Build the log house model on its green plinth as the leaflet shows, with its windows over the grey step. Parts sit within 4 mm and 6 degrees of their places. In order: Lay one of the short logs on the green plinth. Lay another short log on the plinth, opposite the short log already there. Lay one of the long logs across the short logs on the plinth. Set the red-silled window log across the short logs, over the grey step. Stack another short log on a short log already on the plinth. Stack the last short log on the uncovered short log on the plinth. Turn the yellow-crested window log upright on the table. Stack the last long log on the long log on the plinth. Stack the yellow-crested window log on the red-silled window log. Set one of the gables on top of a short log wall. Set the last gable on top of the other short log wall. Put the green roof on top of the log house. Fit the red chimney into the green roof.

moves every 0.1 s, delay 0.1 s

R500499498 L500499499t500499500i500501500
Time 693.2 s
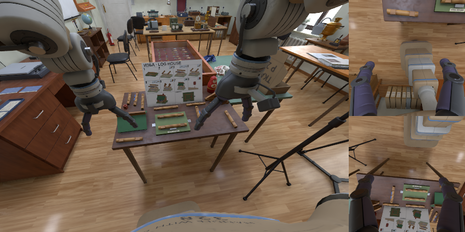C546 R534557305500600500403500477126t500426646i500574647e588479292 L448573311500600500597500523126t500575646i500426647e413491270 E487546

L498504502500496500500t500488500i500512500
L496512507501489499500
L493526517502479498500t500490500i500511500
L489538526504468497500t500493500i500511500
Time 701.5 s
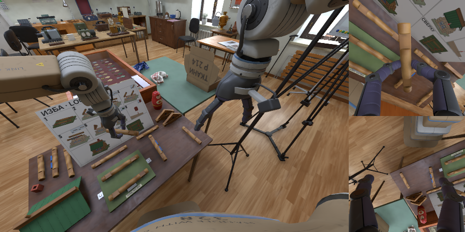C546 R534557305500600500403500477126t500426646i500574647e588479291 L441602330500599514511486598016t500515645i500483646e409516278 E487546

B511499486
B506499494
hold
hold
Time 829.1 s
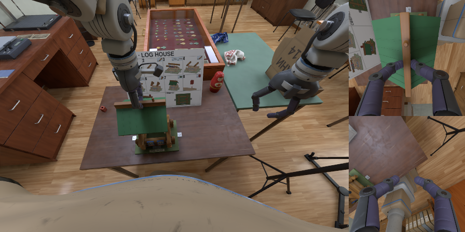C557 R575575308500600500583500444028t500477646i500522646e614490274 L472573315500600500510500400008t500513645i500489646e427476290 E505557

hold
L505503496
L510510494
L515521493
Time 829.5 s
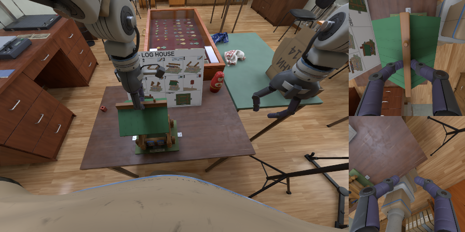C557 R575575308500600500582500443028t500477646i500522646e614490274 L474574314500600500510500400008t500513645i500489646e428477290 E505557

L516530493
L510532494
L502527497
L499519498
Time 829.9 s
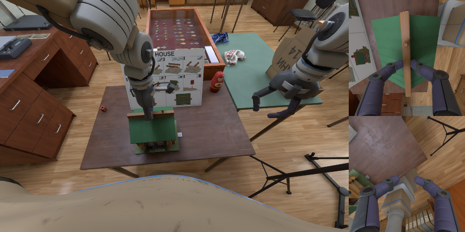C557 R575575308500600500582500443028t500477646i500522646e614490273 L479587312499600500510500400008t500513645i500489646e435483296 E505557

L498510499
L498504499
hold
hold
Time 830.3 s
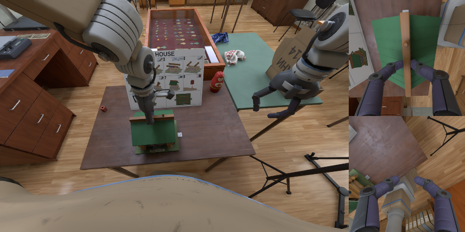C557 R575575308500600500582500443028t500477646i500522646e614490273 L479592312500600500510500400008t500513645i500489646e436487299 E505557

hold
L499504500
L499509500
L500510499
L500509499
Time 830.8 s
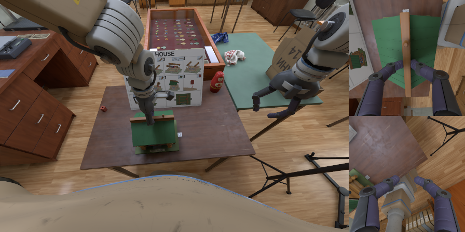C557 R575575308500600500582500443028t500477646i500522646e614490274 L479594313500600500510500400008t500513645i500489646e437488300 E505557

L499509499501500500500
L498508499
L499505498
L499502499
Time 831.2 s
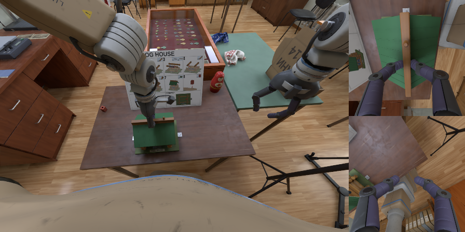C557 R575575308500600500582500443028t500477646i500522646e614490273 L479599313500600500510500400008t500513645i500489646e438491302 E505557

L499501499
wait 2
Lt500491496i500514494
Lt500501500i500501500
Lt500502500i500498500
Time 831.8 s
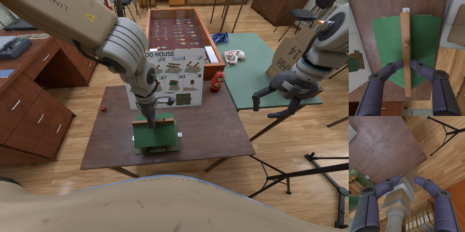C557 R575575308500600500582500443028t500477646i500522646e614490274 L479600313500600501510501400009t500514645i500488646e438492302 E505557

Lt500504500i500496500
Lt500508500i500491500
Lt500508500i500491500
Lt500504500i500494500
